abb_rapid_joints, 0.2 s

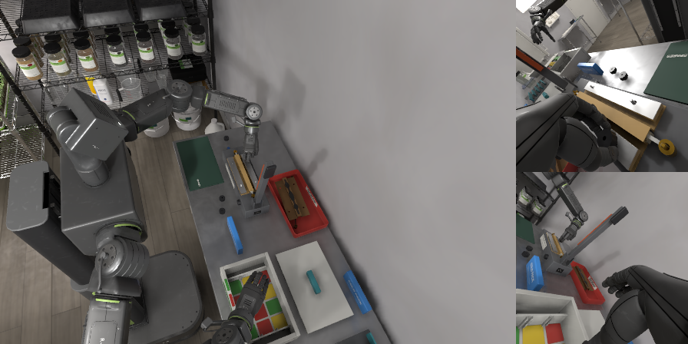R joints 119 119 -120 126 124 -47 -55, 366 -341 1041, 31 33 -89, 61 65 45, 81, tips 13 -11 103, 18 89 104, 3 89 105, -11 90 102, -24 88 86. L joints 84 38 -101 61 131 -79 -100, 553 210 935, 0 -1 -100, 39 92 0, 20, tips 14 -24 104, 20 -57 106, 6 -56 105, -9 -35 47, -18 -35 43. Torso joints 756. Base. Camera 232 -575 1978, 26 54 -80, 93 -35 7
T_ROB_R: MoveAbsJ [118.9,118.7,-120.4,125.5,124.1,-47.0,-55.4], vmax, fine, tool0;
T_ROB_R: g_MoveTo 80.6;
T_ROB_R: Set_thumb [13.0,-10.7,103.2];
T_ROB_R: Set_index [18.2,89.4,104.1];
T_ROB_R: Set_middle [3.1,89.2,105.4];
T_ROB_R: Set_ring [-10.8,90.3,102.1];
T_ROB_R: Set_little [-23.6,87.6,85.9];
T_ROB_L: MoveAbsJ [84.2,38.2,-100.7,60.6,131.2,-78.5,-99.8], vmax, fine, tool0;
T_ROB_L: g_MoveTo 20.0;
T_ROB_L: Set_thumb [14.3,-23.7,104.5];
T_ROB_L: Set_index [20.2,-57.0,105.7];
T_ROB_L: Set_middle [5.8,-55.6,105.5];
T_ROB_L: Set_ring [-8.6,-34.7,47.4];
T_ROB_L: Set_little [-18.3,-35.4,42.9];
Set_torso [756.0];
Set_base [0.0,0.0,0.0];

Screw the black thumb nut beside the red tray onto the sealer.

T_ROB_R: MoveAbsJ [118.9,118.7,-120.8,125.5,124.2,-46.8,-55.8], vmax, fine, tool0;
T_ROB_R: Set_thumb [13.1,-10.3,103.6];
T_ROB_R: Set_index [18.1,89.4,104.1];
T_ROB_R: Set_middle [3.2,89.4,105.4];
T_ROB_R: Set_ring [-10.8,90.4,102.1];
T_ROB_R: Set_little [-23.5,87.8,86.0];
T_ROB_L: MoveAbsJ [84.6,41.6,-101.7,66.3,131.0,-71.1,-90.8], vmax, fine, tool0;
T_ROB_L: g_MoveTo 22.4;
T_ROB_L: Set_thumb [14.3,-23.5,104.4];
T_ROB_L: Set_index [20.0,-58.3,105.7];
T_ROB_L: Set_middle [5.5,-56.9,105.3];
T_ROB_L: Set_ring [-8.8,-34.2,47.3];
T_ROB_L: Set_little [-18.0,-35.4,42.8];
Set_torso [758.4];
Set_base [0.1,0.0,0.0];
